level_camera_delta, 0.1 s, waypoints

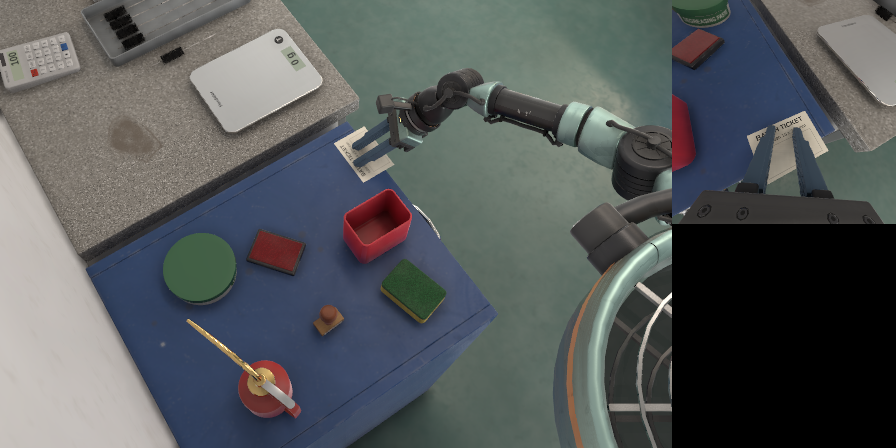R 50 1005 578, -63 78 -4, -6 0 100, 25. Camera 1020, 0 92 40, 100 0 0

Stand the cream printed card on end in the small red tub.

R506505503500500499499
